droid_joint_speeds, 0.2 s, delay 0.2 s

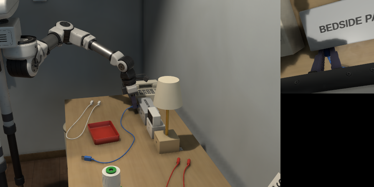R joints -66 101 108 111 94 62 133, 728 109 789, 19 1 -98, 1 -100 -1, 15. Torso joints 590. Base. Camera 418 -1404 1494, 20 90 -38, 98 -22 0

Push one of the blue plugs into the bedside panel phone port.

[-0.09, 0.03, 0.00, 0.15, 0.04, -0.02, -0.07, 0.93, 0.000, 0.000, 0.000, 0.00]
